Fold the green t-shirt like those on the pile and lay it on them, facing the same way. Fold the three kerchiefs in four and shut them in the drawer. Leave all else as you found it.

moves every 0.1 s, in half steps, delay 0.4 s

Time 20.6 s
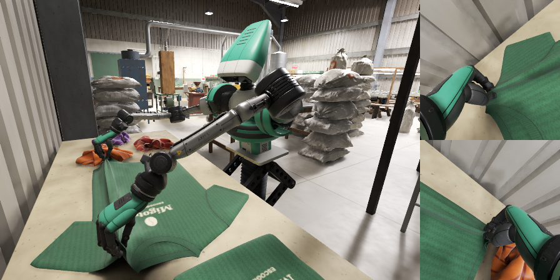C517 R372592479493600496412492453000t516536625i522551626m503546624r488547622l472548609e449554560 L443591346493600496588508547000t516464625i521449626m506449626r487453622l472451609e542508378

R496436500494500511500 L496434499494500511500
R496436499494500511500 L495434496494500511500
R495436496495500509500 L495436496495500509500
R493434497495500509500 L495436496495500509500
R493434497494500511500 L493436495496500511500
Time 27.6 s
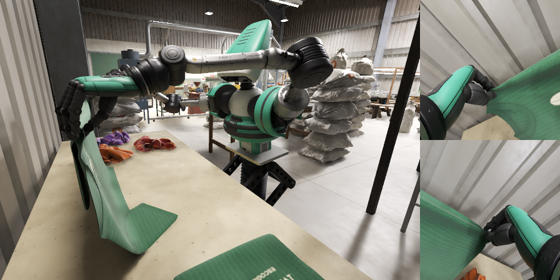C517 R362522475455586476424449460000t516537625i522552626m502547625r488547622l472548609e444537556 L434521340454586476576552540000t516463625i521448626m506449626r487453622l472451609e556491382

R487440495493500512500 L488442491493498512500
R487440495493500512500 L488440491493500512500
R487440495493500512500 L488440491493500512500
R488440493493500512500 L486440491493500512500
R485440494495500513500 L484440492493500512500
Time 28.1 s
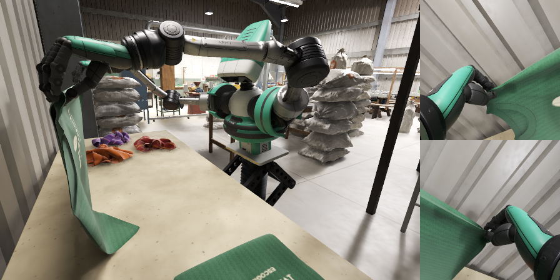C517 R358506472445579471431438463000t516537625i522553626m502547625r488547622l472548609e443531552 L430505337445578471569562537000t516463625i521448626m506449626r487453622l472451609e555491383

R483440494495500513500 L485442490494500511500e478510500
R484442492493500512500 L485442490494500511500e475512499
R484444492494500511500 L486444486494498511500
R486446492494502511500 L486444491493500512500
R487452495494502511500 L488452493494500511500
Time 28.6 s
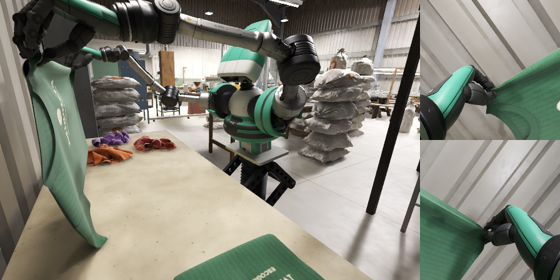C517 R353489470437570467438429466000t516538625i522553626m502547625r488547622l472548609e443525545 L425489335437570467562571533000t516463625i521448626m506449626r487453622l472451609e550491384

R489462496495500509500 L490460492497500507500
R493472497498500506500 L491470495498500506500
R496484499499500504500 L495484496
hold
hold
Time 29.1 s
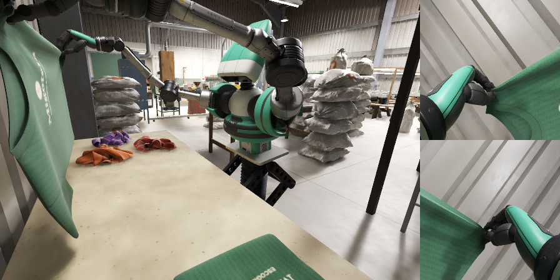C517 R349476468432563463444422471000t516538624i522553626m502547625r488547622l472548609e444518538 L421475333431563464556578530000t516463625i521448626m506449626r487453622l472451609e542492386

hold
hold
hold
hold
hold
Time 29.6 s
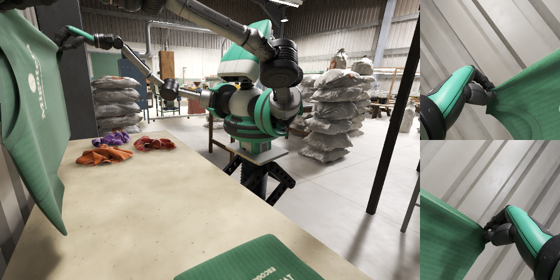C517 R348474468431562463446421471000t517538624i522553626m502547625r488547622l472548609e444517537 L421473332431562464555578529000t516463625i521448626m506449626r487453622l472451609e541492387

hold
hold
hold
hold
hold
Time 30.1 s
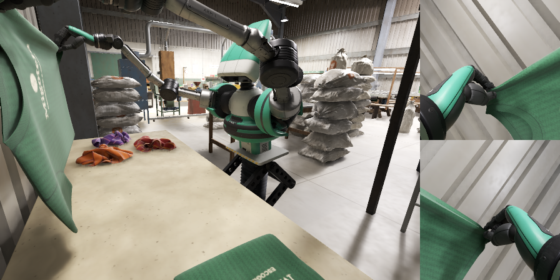C517 R348474468431562463446421471000t517538624i522553626m502547625r488547622l472548609e444517537 L421473332431562463555578529000t516463625i521448626m506449626r487453622l472451609e541492387

hold
hold
hold
hold
hold
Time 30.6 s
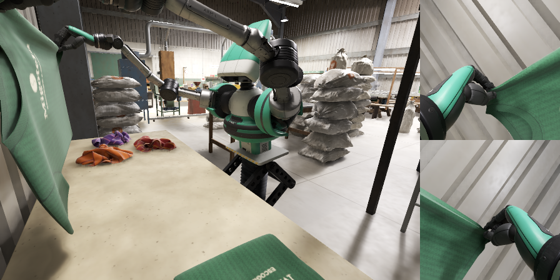C517 R348474468431562463446421471000t517538624i522553626m502547625r488547622l472548609e444517537 L421473332431562463555578529000t516463625i521448626m506449626r487453622l472451609e541492387

R509506505501500498500 L509506504
R515516510 L518516509501500498500
R524524516501500496500 L527524514501500496500e542496486
R532530518504500495500 L532530517502500494500e548504482
R535538520505500493500 L536536518503500493500e552506481
R539542521503500493500 L540542519505500493500
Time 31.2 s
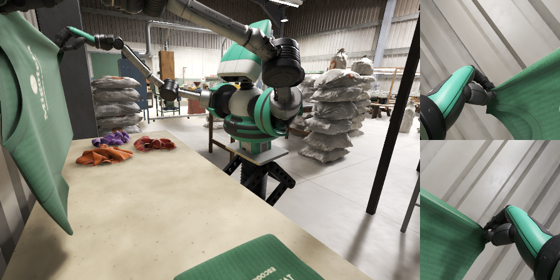C517 R350476469431562463445422471000t517538624i522553626m502547625r488547622l472548609e443519539 L422475333431562464555578529000t516463625i521448626m506449626r487453622l472451609e544491386

R541542522504500491500 L541542522505500493500
R541544522505500491500e506522547 L543544523505500491500
R541544522505500491500e508518548 L543544523504500491500
R541544522504500491500 L541544522504500491500
R541544522504498491500 L539544521505500491500e543510493
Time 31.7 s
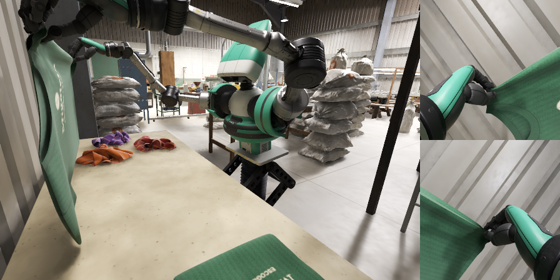C517 R359487474435567465440426469000t517538625i522553626m502547625r488547622l472548609e443528550 L432486338435567465559574532000t516463625i521448626m506449626r487453622l472451609e558492381

R538542523505498491500 L541544522505500491500
R540544524506500489500 L543544523505500491500
R541544522505500491500 L541544522505500491500
R541542522505500491500 L540544519504500491500
R541544522504500491500 L539544521504500489500
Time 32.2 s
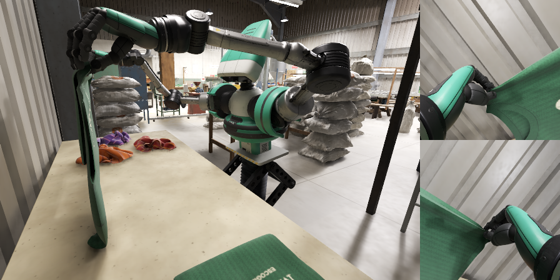C517 R370499480440573468436432466000t517538625i522553626m502547625r488547622l472548609e446533563 L443498344440573468564568534000t516463625i521448626m506449626r487453622l472451609e571496378

R541544522504500491500 L541544522506500489500
R540544524506500489500 L543544523505500491500
R540542524506500489500 L542544520504500491500
R541542522505500491500 L542544520504500491500
R541544522505500491500 L541542522505500491500
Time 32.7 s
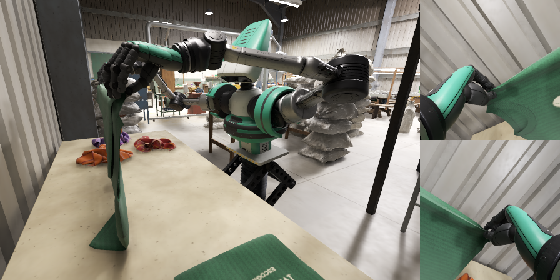C517 R381511485445578471431438463000t517538625i522552626m502547625r488547622l472548609e451537574 L454510350446579471569561537000t516463625i521448626m506449626r487453622l472451609e581503376

R539544521504500491500 L539542521505500491500
R537540521504500491500 L537540521504500491500
R533534519505500493500 L534536517504500491500
R527528514505498493500 L527528513
R519522512 L520520510502500494500
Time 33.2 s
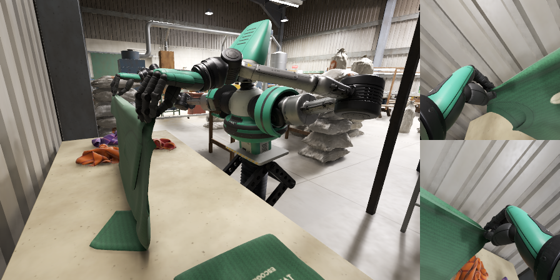C517 R392523491452584474426445461000t517538625i522552626m502547625r488547622l472548609e458538584 L465522356451584474573555540000t516463625i521448626m506449626r487453622l472451609e590514375

R511512506501500496500 L511512506
hold
hold
hold
R502498501
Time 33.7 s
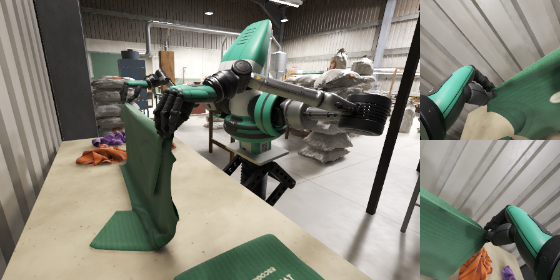C517 R399530495455586476424450459000t517538625i522552626m502547625r488547622l472548609e463536591 L471529359456586476576550541000t516463625i521448626m506449626r487453622l472451609e594522374

hold
hold
hold
hold
hold
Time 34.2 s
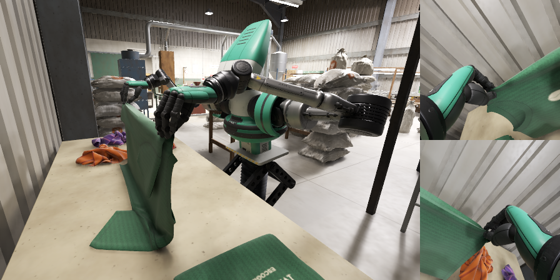C517 R399530495456587477424450459000t517538625i522552626m502547625r488547622l472548609e463536590 L471529359456587476576550541000t516463625i521448626m506449626r487453622l472451609e594522374

hold
hold
hold
hold
hold
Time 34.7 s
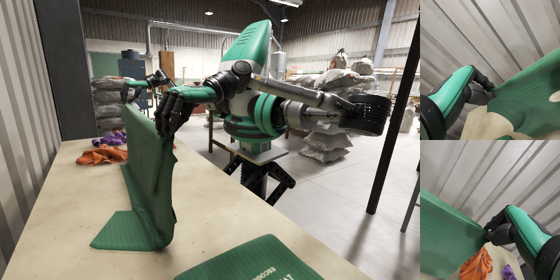C517 R399530495456587477424450459000t517538625i522552626m502547625r488547622l472548609e463536590 L471529359456587476576550541000t516463625i521448626m506449626r487453622l472451609e594522374

hold
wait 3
R497498501 L499498497 B499500500
R496498500 L497498497 B498500500
R494498498 L495498496 B496500500
R491500496 L493498495 B495500500
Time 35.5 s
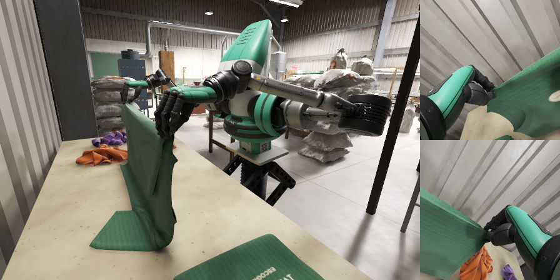C517 R399530495456587477424450459000t517538625i522552626m502547625r488547622l472548609e463536590 L471529359456587476576550541000t516463625i521448626m506449626r487453622l472451609e594522374

R489500496 L491498495 B494500500
R488498493 L488498493 B492500500
R484498492 L484500492 B491500500
R484498492 L484498492 B490500500
R482498491e490500488 L481498488 B488500500
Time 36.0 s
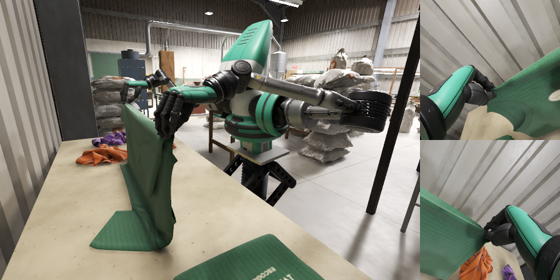C517 R399530495456587477424450459000t517538625i522552626m502547625r488547622l472548609e463537590 L471529359456587476576550541000t516463625i521448626m506449626r487453622l472451609e594519375

R478498490 L479498488 B487500500
R478498490 L479498488 B487500500
R476500489 L477498487 B486500500
R473500486 L473500486 B485500500
R473498486 L473498486 B485500500
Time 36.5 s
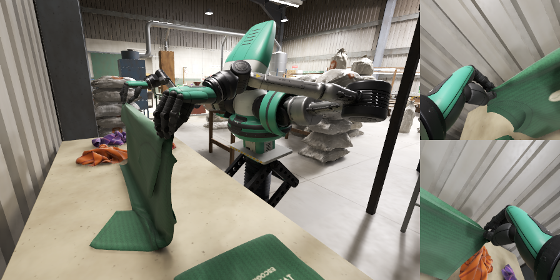C517 R399530495456587477423450459000t517538625i522552626m502547625r488547622l472548609e465538589 L471529359456587476576550541000t516463625i521448626m506449626r487453622l472451609e595514378

R473498486 L473498486 B484500500
R472498485 L474498484 B483500500
R471498487 L474498484 B483500500
R473496487 L473496486 B484500500
R472498485 L472498485e470492499 B484500500
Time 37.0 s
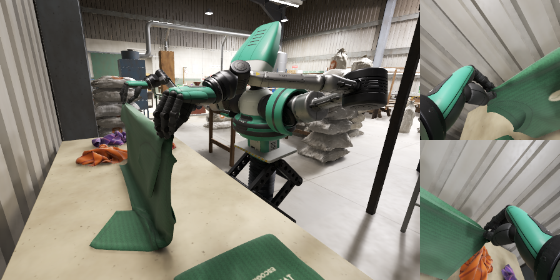C517 R398530495456587477423450459000t517538625i522552626m502547625r488547622l472548609e468540586 L471529359456587476576550541000t516463625i521448626m506449626r487453622l472451609e596506383

R470500484 L470500482e470494499 B483500500
R472500485 L472500483e471490502 B483500500
R475496486 L475498486 B484500500
R475498488 L475498486 B485500500
R473500487 L473500486 B485500500
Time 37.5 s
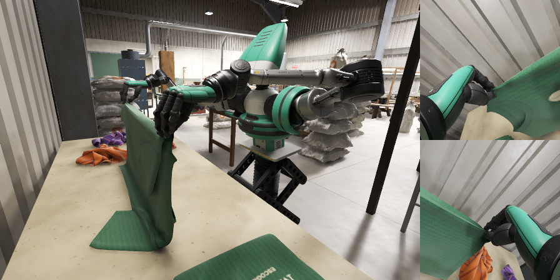C517 R398530495456587477423450459000t517538625i522552626m502547625r488547622l472548609e472541583 L471530359456587476576550541000t516463625i521448626m506449626r487453622l472451609e596502387

R475500486 L475498486 B486500500
R477498487 L477498487 B487500500
R480498490 L481498488 B487500500
R480500490 L481500488 B488500500
R484498492 L485498490 B490500500
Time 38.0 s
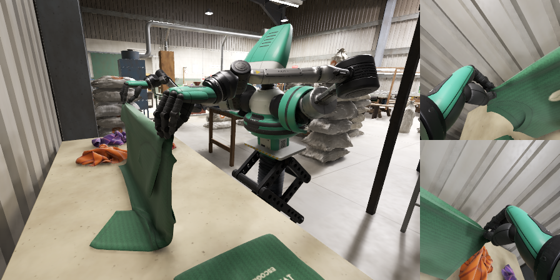C517 R398530495456587477423450459000t517538625i522552626m502547625r488547622l472548609e477541580 L471529359456587476576550541000t516463625i521448626m506449626r487453622l472451609e595499392

R484498492 L485498490 B491500500
R486500492 L486500492 B492500500
R489498496 L489500494 B493500500
R491498496 L493498495 B495500500
L495498496 B496500500
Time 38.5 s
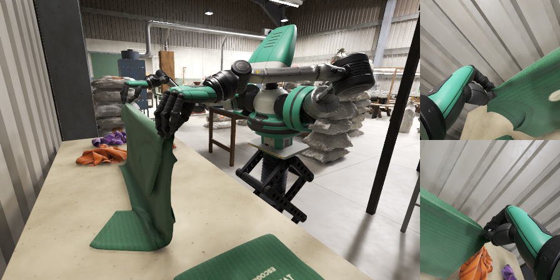C517 R399530495456587476424450459000t517538625i522552626m502547625r488547622l472548609e481541578 L471529359456587476576550541000t516463625i521448626m506449626r487453622l472451609e594498396

R496500499 L495500496
hold
L500498500
hold
hold
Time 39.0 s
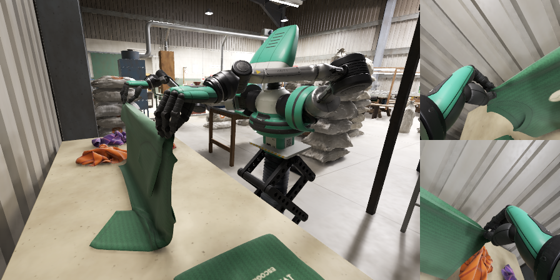C517 R399530495456587476424450459000t517538625i522552626m502547625r488547622l472548609e482541577 L471529359456587476576550541000t516463625i521448626m506449626r487453622l472451609e594498398

hold
hold
hold
R500500500
hold
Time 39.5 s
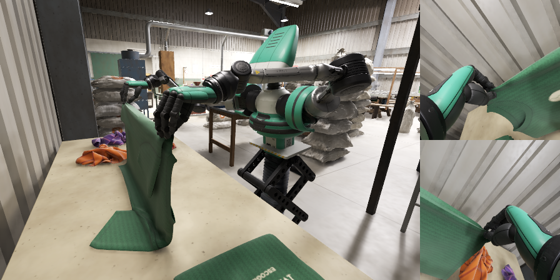C517 R399530495456587476424450459000t517538625i522552626m502547625r488547622l472548609e482541577 L471529359456587476576550541000t516463625i521448626m506449626r487453622l472451609e594498398

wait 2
R507506505 L507506505
R516514508501500498500 L514514508501500498500
R523522513501500496500 L523522513501500496500
R527526514502500494500 L528528515501500496500
R532532518504500495500 L532534517504500495500
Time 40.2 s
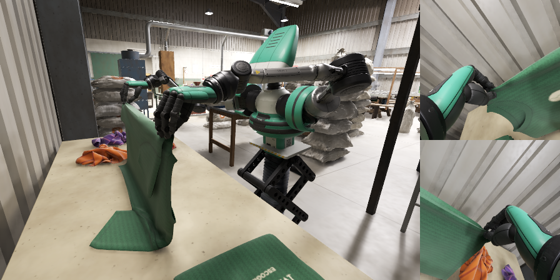C517 R399530495456587476424450459000t517538625i522552626m502547625r488547622l472548609e482541577 L471529359456587476576550541000t516463625i521448626m506449626r487453622l472451609e594498398

R533536519504500495500 L534536517505500493500
R535540520502500494500 L535538520503500493500
R535540520503500493500 L535540520502500494500
R535540520505500493500 L536538518502500494500
R535538520505500493500 L536538518504500495500
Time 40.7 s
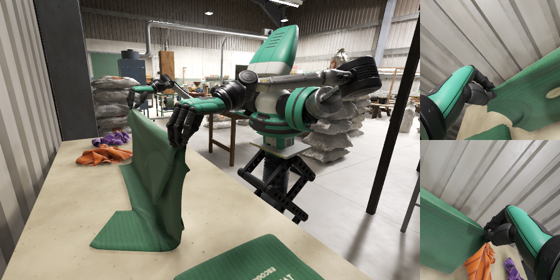C517 R407539499459589479422454458000t517538625i522552626m502547625r488547622l472548609e486544586 L479538363460589478578546542000t516463625i521448626m506449626r487453622l472451609e602500396

R535538520503500493500 L536540518505500493500
R535538520503500493500 L536538518503502493500
R535540520504498495500 L535538520503502493500
R535540520504498495500 L535540520504500495500
R535538520503500493500 L534538517504500495500
